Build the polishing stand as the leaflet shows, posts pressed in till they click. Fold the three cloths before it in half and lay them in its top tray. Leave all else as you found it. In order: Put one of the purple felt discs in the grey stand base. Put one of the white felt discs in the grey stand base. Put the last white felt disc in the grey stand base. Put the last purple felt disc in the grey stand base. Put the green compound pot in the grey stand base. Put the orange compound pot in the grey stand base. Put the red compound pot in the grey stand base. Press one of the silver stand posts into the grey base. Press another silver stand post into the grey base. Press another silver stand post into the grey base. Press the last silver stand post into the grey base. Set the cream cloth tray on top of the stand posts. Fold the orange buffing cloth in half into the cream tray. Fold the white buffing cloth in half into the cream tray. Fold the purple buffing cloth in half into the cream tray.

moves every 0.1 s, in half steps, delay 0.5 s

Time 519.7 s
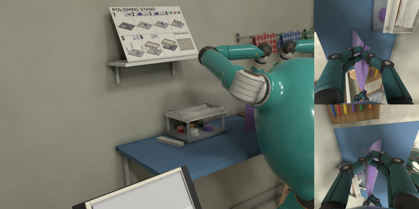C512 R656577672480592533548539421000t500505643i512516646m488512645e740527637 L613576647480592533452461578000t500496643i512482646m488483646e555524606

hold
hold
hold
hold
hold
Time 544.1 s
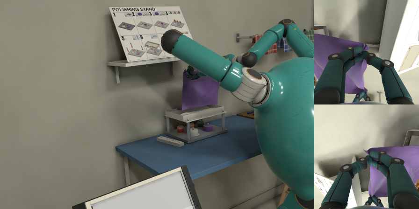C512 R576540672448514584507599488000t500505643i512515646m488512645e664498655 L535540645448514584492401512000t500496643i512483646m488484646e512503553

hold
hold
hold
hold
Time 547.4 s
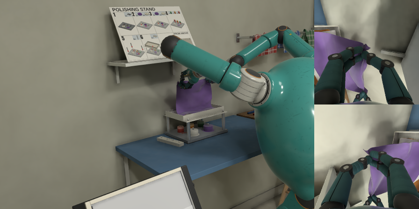C512 R567557688451537579519593469000t500505643i512515646m488512645e661507660 L526558662451537579481407531000t500496643i512483646m488484646e512509561

R485520518495498498500 L487520519495500498500
R487520519495498498500e492506501 L487520519495500498500
R489520517495500498500 L487520517495500498500
R486520515495500498500 L486522515494500496500e504504511
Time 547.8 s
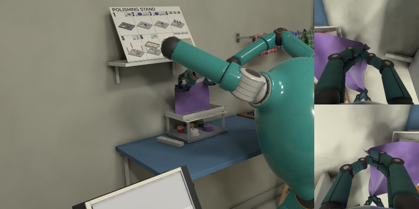C512 R564562692452540578521592466000t500505643i512515646m488512645e659509661 L523562665452541578479409535000t500496643i512483646m488484646e512510563

R487522517494500496500 L487520517494500496500
R489522517494500496500 L489522517494500496500
R489524517494500496500 L486524515494500496500
R488522515492500496500 L488522515494500496500
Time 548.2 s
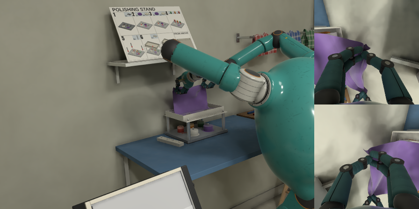C512 R561567696453544576523590462000t500505643i512515646m488512645e656512662 L519567670453545576477411538000t500496643i512483646m488484646e512514567

R494518506490500495500 L494520506490500495500
R500514494489500493500 L501516496487500494500
R509510482489500491500 L507508485487500494500
R511506477487500492500 L509504478489500493500e503484490
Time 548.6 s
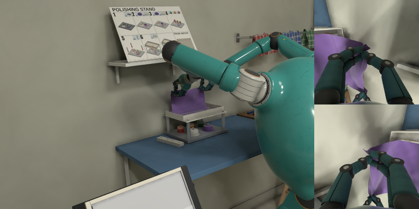C512 R559571699454548575526588459000t500505643i512515646m488512645e654514662 L517571673454549574474413542000t500496643i512483646m488484646e513514569

R510502480489500493500 L510502480491500492500
R509502484492500494500 L507502485492500494500
R507500489 L505502490492500496500
R504502494497500497500 L504502494
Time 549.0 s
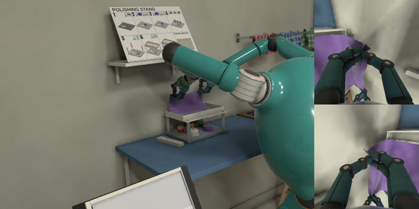C512 R557576701456555571529584453000t500505643i512515646m488512645e652516662 L516576674456555571471417547000t500496643i512483646m488484646e513515570

L503500497
hold
hold
hold
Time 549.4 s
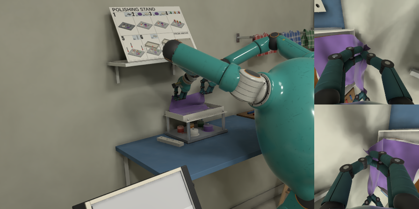C512 R560577696459563566533578447000t500505643i512515646m488512645e653514662 L518577670459562567467422553000t500496643i512483646m488484646e514513569

R501502497498500501500 L499502498497500499500
R502504495496500499500 L501504496495500498500
R504508494492500496500 L504506494494500496500
R506510492492500494500 L506508492492500494500
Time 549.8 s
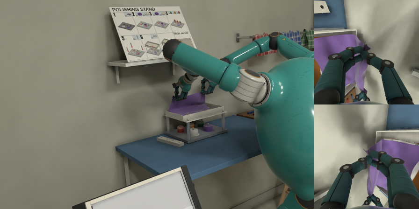C512 R560577695460564565534577446000t500505643i512515646m488512645e653514662 L518577669460564566467423555000t500496643i512483646m488484646e514512568

R509514489489500491500 L507512489487500492500
R510516486486500490500 L506514487487500492500
R508516487484502491500 L508514487487500492500
R508516487485502493500 L506516485484500491500
R507518485487500492500 L506516487484500491500
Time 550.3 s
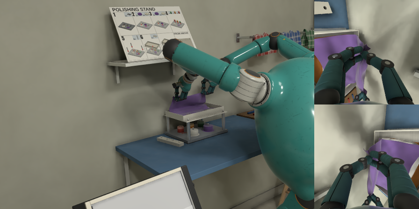C512 R561578694461566563535575443000t500505643i512515646m488512645e653514662 L519578668461566564465425557000t500496643i512483646m488484646e514512568

R508520487487500492500e496500499 L506518487487500492500e506496506
R506520487487500492500 L507518489487500492500
R507518489487500492500 L505518490487500492500
R507522489486500490500 L504520488484498491500
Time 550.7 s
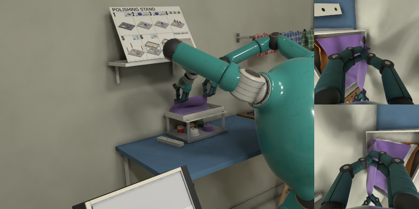C512 R563581692465575557539567436000t500505643i512515646m488512645e653514662 L520581666465574557461433563000t500496643i512483646m488484646e514512568

R507522489486500490500 L504520488487500492500
R507522489487500492500 L505520490489500493500
R505520490487500494500 L504518492489500493500
R504516492492500494500 L504516494490500495500
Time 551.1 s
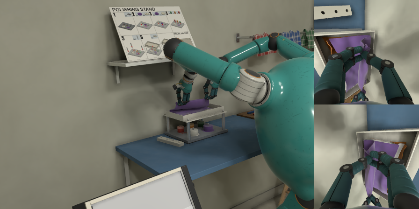C512 R564585688470582549542557430000t500505643i512515646m488512645e652515662 L522585663470582549457443570000t500496643i512483646m488484646e515511569

R504514494494500496500 L502514495492500496500
R502512495495500498500 L501510496
R501506497 L501506497497500499500
hold
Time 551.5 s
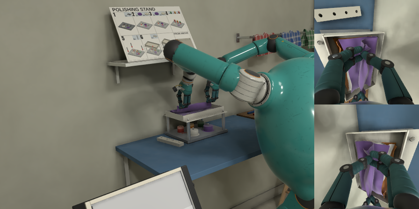C512 R566590686476588540546547425000t500505642i512515646m488512645e651517663 L523589660475588540454453575000t500496643i512483646m488484646e515513571

hold
hold
hold
hold
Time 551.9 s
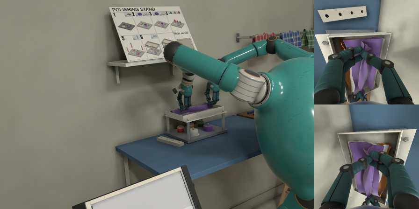C512 R567594684478591535547541422000t500505642i512515646m488512645e650519663 L524592659478591535452459578000t500496643i512483646m488484646e515515572

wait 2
Rt500498500i500495499m500499500 Lt500501499m500504499
R502500499499498498500t500487502i500498500m500501501 L502498499t500512502i500503500m500503500
Rt500482503i500497501m500500502 L501496497502500499500t500518503i500503501m500502501
R502496499500500500500t500481502i500504501m500505502 L501494497t500521502i500498501m500497501
R501492497503500501500t500489501i500501500m500501501 L501492497t500511501i500499501m500499501
R503490497t500489500i500508500m500507500 L503492497503500501500t500510500i500494500m500493500
R503492497503500501500i500506500 L503492497m500495500
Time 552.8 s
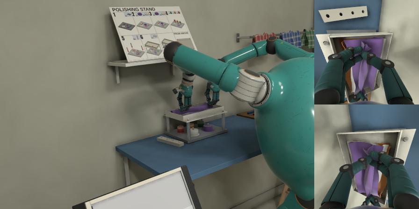C512 R567594684478591535547541422000t500504643i512514646m488512645e650519663 L524593659478591535452459578000t500497643i512484646m488485645e515515572

L501494497
hold
R500500500
hold
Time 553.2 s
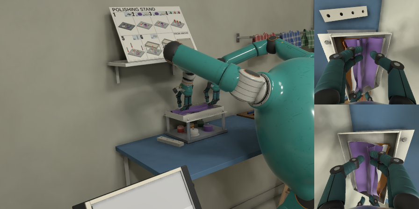C512 R567593684478591536548542423014t500485645i512515646m488515647e651519663 L524591658479591536452458577016t500517645i512484647m488484646e514515571

hold
R498500501 L499500503
R497498503 L498500505
R496498506 L497500510503500501500
R494498506 L496500512
R492498509501500502500 L493500515503500501500
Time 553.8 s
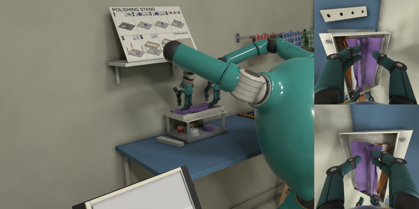C512 R568592683478591536548543423026t500478645i512521647m488521646e652518663 L524590658478591536453458577026t500522645i512479646m488479646e514514570

R491498510 L491500518503500503500
R491498511 L492500520
R490498514e490498495 L493502517
R489500517 L493502517
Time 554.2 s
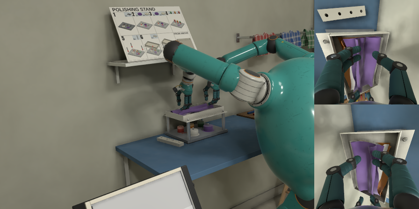C512 R567591684478591536548543423026t500478645i512521647m488521646e651518663 L524590659478590537453457577026t500522645i512479646m488479646e514514571

R487500517 L493502517
R488506515 L493506517
R487500517 L491502518503500501500
R489502517 L493504517
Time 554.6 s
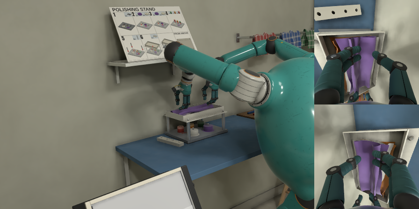C512 R565591686477590537547543423026t500478645i512521647m488521646e650519663 L522590663476589538453455576026t500522645i512479646m488479646e515515573

R488506515 L494506515
R489510512497500499500 L494508513497500499500
R492514509495500498500 L495512510494500496500
R497518503495500498500 L498514505492500494500
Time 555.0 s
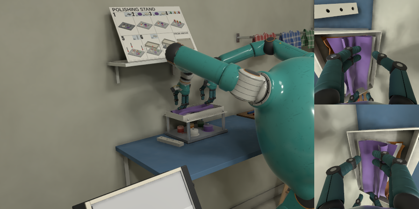C512 R562591690477590536547543423026t500478645i512521647m488521646e648520663 L520591667476589539453455576026t500522645i512479646m488479646e516516576

R500520500494500496500 L500516500492500494500
R503516497494500496500 L503514497492500494500
R506514492495500498500 L506512492492500496500
R508508487495500498500 L508506487495500498500
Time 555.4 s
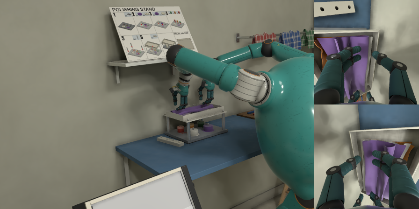C512 R560593693478591535548542423026t500478645i512521647m488521646e645523662 L519592670477590538453456576026t500522645i512479646m488479646e517518578

R509504484 L511502482495500498500
R509500484497500497500 L511500482495500498500
R510500486495500498500 L511502482495500498500
R510502486495500498500 L509502484495500498500
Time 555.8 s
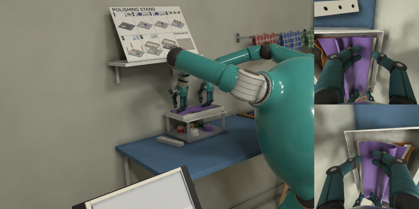C512 R560597693481593531549537421026t500478645i512521647m488521646e643526663 L519596670481593532451462579026t500522645i512479646m488479646e518521581

R510502486495500498500 L509500484495500498500
R509500484495500498500 L511500482497500497500
R509500484496500495500e499492498 L511500482497500497500
R509500484496500495500e501490497 L511500482495500498500e499488496
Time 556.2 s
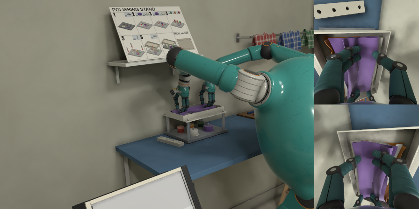C512 R562597689482594529549534420026t500478645i512521647m488521646e644526663 L522596666482594529451466580026t500522645i512479646m488479646e517521580

R509502484495500498500e502494499 L511500482495500498500
R508498487495500498500 L512496485495500498500
R508502487495500498500 L509502484494498496500
R507504489497500497500 L506506487
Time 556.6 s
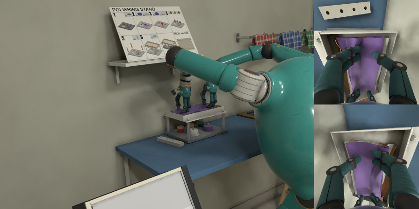C512 R564598686484595525550530419026t500478645i512521647m488521646e646525664 L524596662484595526450469581026t500522645i512479646m488479646e516520578

R506500492497500499500 L505500490497500499500
R504498494497500499500 L506500492
R503500497 L504500494
R501500497 L501500497499500498500
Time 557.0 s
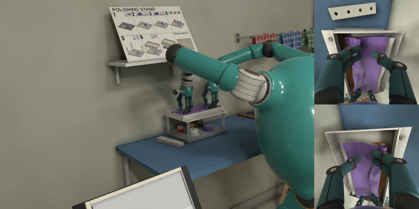C512 R566598683486597522551526418026t500478645i512521647m488521646e646523663 L526596658486596522450474582026t500522645i512479646m488479646e517518577

hold
R500500500
hold
hold
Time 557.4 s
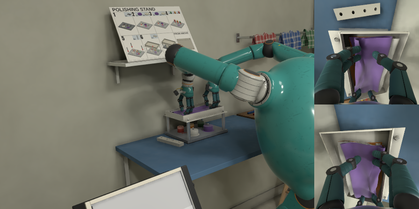C512 R568598681487597520551524417026t500478645i512521647m488521646e647524664 L528597656487597521449475582026t500522645i512479646m488479646e516518576

R500498500503500501500 L500498500501500502500
R500496500505500502500 L500496500504500505500
R502490499508500506500 L500492500508500506500
R502488499511500507500 L501488497511500507500
R502486499513500508500t500503499i500497499m500497499 L501484497513500508500t500497499i500503499m500502499
R500484500516500509500t500501500i500499500m500499500 L501484502516502509500t500499500i500501500m500501500
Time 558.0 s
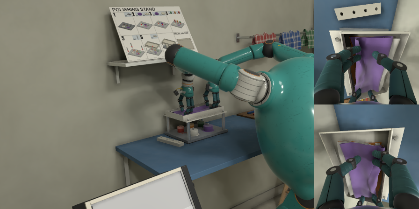C512 R568598681487597520551524417026t500478645i512521647m488521646e647524664 L528597656488597520449476583026t500522645i512479646m488480646e516518576

R494486502513500508500t500502500i500498500m500498500 L500488506513502508500t500498500i500502500m500502500
R489492506511500507500t500501501 L498492511511500507500m500501501
R485496511t500501500i500498500 L495496516508500504500t500498500m500501500
R484500514505500502500t500501500 L496498520505500502500i500501500m500501500
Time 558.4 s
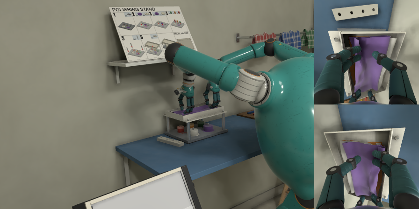C512 R568596681484595526550530419026t500478645i512521647m488521646e649521663 L528595656484595525450470581026t500522645i512479646m488479646e516516574

R484502514505500502500t500502500i500498500m500498500 L496500520503500503500t500498500i500502500m500502500
R483502512i500499500m500499500 L496500520503500503500
R483500512503500503500t500502500i500498500m500498500 L494502521503500503500t500498500m500502500
R484500514503500503500i500499500 L494502521503500501500t500499500
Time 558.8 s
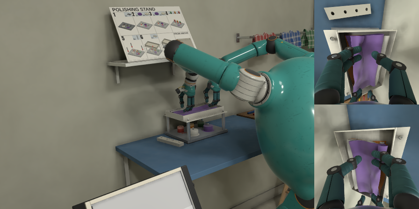C512 R567593682479591535548541422022t500480645i512519646m488519646e650519663 L527592657478591535452459578022t500520645i512481646m488481646e515513572

R484502514503500503500t500502500i500498500m500498500e485500494 L496502520504500501500t500498500i500502500m500502500
R483500512503500503500t500501500i500499500 L496500520505500502500t500500501m500501500
R483500512505500502500t500502500i500498500 L496500520t500498500m500502500
R482498515t500500501i500499500 L497498522503500503500t500501500i500499500m500499500
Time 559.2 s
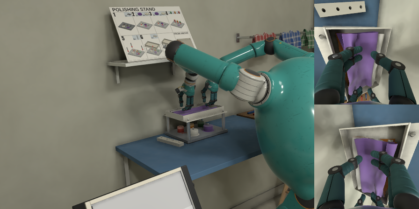C512 R563593685477590538547544424019t500482645i512517646m488517646e647520663 L526592662476590538453456577018t500518645i512483646m488482646e517514574

R485506511503500501500t500502500i500498500m500499500 L498506518t500499500i500501500m500501500
R488510508t500499500i500500501 L495512516503500501500
R492518507500500500500i500501500 L497516510i500501500
R494520506497500499500t500499500i500501500 L498518507499500498500
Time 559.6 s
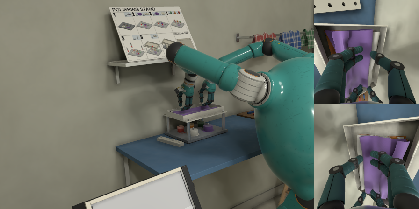C512 R559594688475588540546547425015t500484645i512516646m488516646e645521662 L525593666475588540454453575015t500516645i512484646m488484646e517516577

R492514509 L495514510
R491506516 L491508516t500501500
R491502518 L489502517
R491500516 L489500517
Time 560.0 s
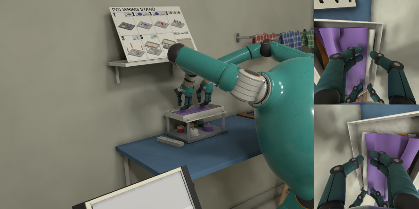C512 R556594690474587542546549426013t500485645i512514646m488515646e642522661 L525593670474587541455451575014t500516645i512485646m488485646e519518580

R490498514 L493498515
R491500511 L494500513
R494500508 L494500508
R498500505
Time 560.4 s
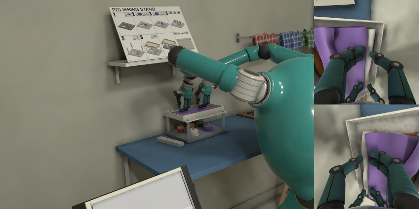C512 R554597692475588541546548425014t500484645i512515646m488515646e640526661 L523596673475588541454452575013t500516645i512485646m488485646e519520582

L499500503
hold
hold
hold
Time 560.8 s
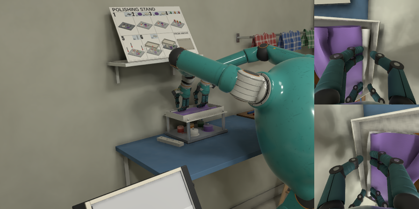C512 R552597696475588541546548425014t500484645i512515646m488515646e638528661 L521596676475588541454452575014t500516645i512485646m488485646e520522584

R500498500 L499498498
R500496500503500501500 L499494498
R500490500 L500488500503500501500
R500488500503500503500 L501486497503500503500
R502486495503500503500 L502488493503500503500e502482493
R507488489505500502500 L507490489
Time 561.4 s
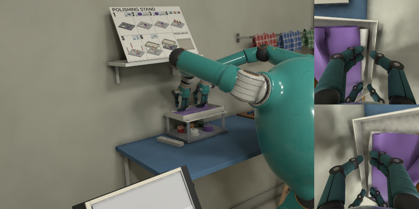C512 R552597696475588541546548425014t500484645i512515646m488515646e638528661 L521596677475588541454452575014t500516645i512485646m488485646e520522584

R510492486 L509492484503500501500
R511498483e506484498 L511496482
R513502481 L511502482
R511502483 L509504484
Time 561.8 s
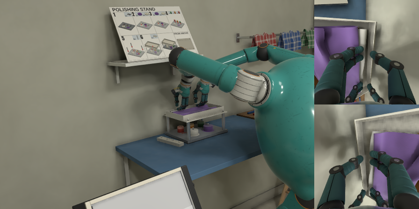C512 R552595696473587543545550426014t500484645i512515646m488515646e639526661 L521594676473587542455450574014t500516645i512485646m488485646e520520583

R509512489497502499500 L506512487497498499500
R502516495497500497500 L504516494
R496518501 L501518502497500499500
R494514508497500499500 L495516510
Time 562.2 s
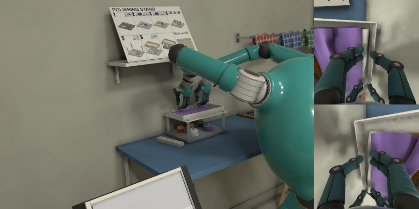C512 R554594693473586544545552427014t500484645i512515646m488515646e641524661 L523593673473586544455448573014t500516645i512485646m488485646e520518581

R492506513 L491506516
R489502518 L489500517
R487500519503500501500 L489498518
R489500517 L489500518
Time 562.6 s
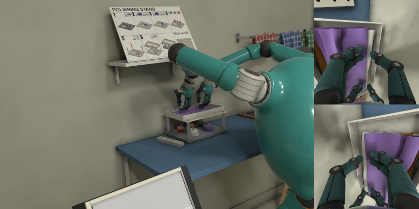C512 R556596691474586543545551427014t500484645i512515646m488515646e642523661 L524594671473586543455449573014t500516645i512485646m488485646e519517580

R489498517503500501500 L491500516503500501500
R489498517 L491498516
R492500513503500501500 L490498514503500501500
R493500511 L493500511
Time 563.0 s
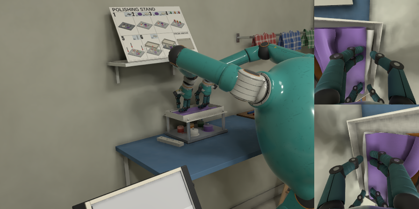C512 R554598694474587542545550426014t500484645i512515646m488515646e640526661 L523596673473587542455450574014t500516645i512485646m488485646e520520582

R494500508501500502500 L496500508
R498498505501500502500 L498500505
L499500503
hold
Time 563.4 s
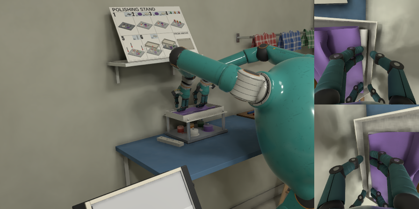C512 R552597697474586544545551427014t500484645i512515646m488515646e638528661 L520596677473586543455449573014t500516645i512485646m488485646e521521584

R500500500
hold
hold
R500498500 L500498500
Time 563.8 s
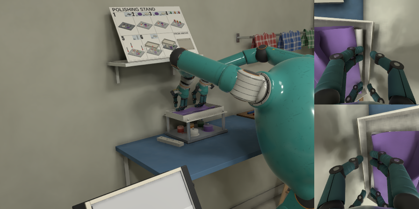C512 R550597699473585544544552427014t500484645i512515646m488515646e637529660 L519596679473586544455448573014t500516645i512485646m488485646e521522585

R500494500m500501500 L500494500503500501500
R500488500 L500490500
R501484497 L499488498503502501500
R503484497 L502488493
R506484494 L502488489
R508486493497498499500e506484500 L505494484
R508488493 L506498479
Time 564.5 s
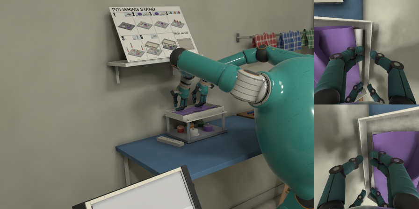C512 R550597699473585545544552427014t500484645i512515646m488515646e637529660 L519596679472585544455448573014t500516645i512485646m488485646e521522585

R508490493 L507502477
R508486493 L507498478
R509488490497500499500 L509502478
R510488492 L507502478e498488488
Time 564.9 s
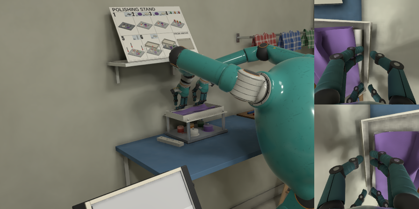C512 R551593698473585545544552427015t500484645i512515646m488515646e638527661 L519593678472585546456447572014t500516645i512485646m488485646e520520583

R510488492497500499500 L505506484497500499500
R509490490497500497500 L504510488497500497500
R509488490 L502518493497500497500
R512488492497500497500 L500520500497500497500
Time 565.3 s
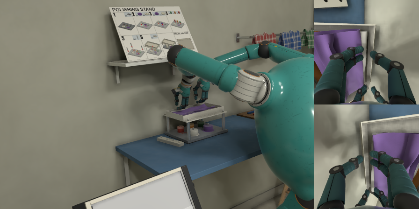C512 R553591697473586544545551427015t500484645i512515646m488516646e640524661 L521593673472584546456446572014t500516645i512485646m488485646e518519580

R514490491 L494516508
R514490491497500497500 L491508516
R511492490497500497500 L489502518
R511494490495500498500 L489498518
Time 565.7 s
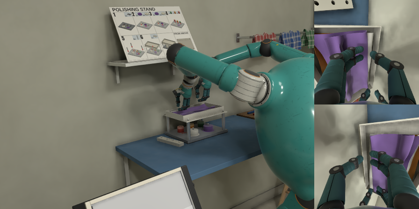C512 R555588695474587542546549426015t500484645i512515646m488516646e642522661 L522594669473585545456448573014t500516645i512485646m488485646e517517578

R512494492 L489500518501500502500
R510494492 L489500518
R508496493497500499500 L491498516503500501500
R506498494 L491498511
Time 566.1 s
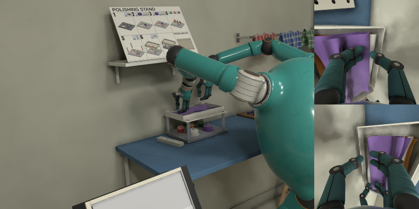C512 R558586692476588540547547425015t500484645i512515646m488516646e645519661 L521597671474586543455449574014t500516645i512485646m488485646e518520580

R505498496 L494500508
L498500505
R502498499
hold
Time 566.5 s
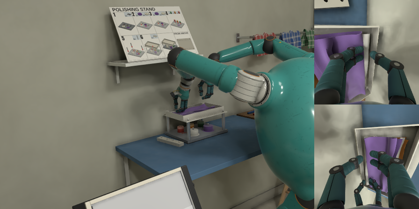C512 R560585691476589538547545424015t500484645i512515646m488516646e647518662 L519597675473586543455449574014t500516645i512485646m488485646e519522582

L500500500
hold
Rm500500501
Rt500503502i500499502m500498502
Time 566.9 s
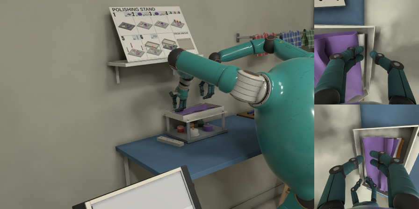C512 R561584690477590537547544424015t500484645i512515646m488516646e648518662 L518597677473586544455448573014t500516645i512485646m488485646e519522583

Rt500526500i500499506m500496506
Rt500546491i500495508m500495507
Rt500551482i500499507m500495506
Rt500533485i500494502m500495503
Rt500521488i500494500
Rt500515490i500492499m500496500
Rt500509494i500486496m500489496
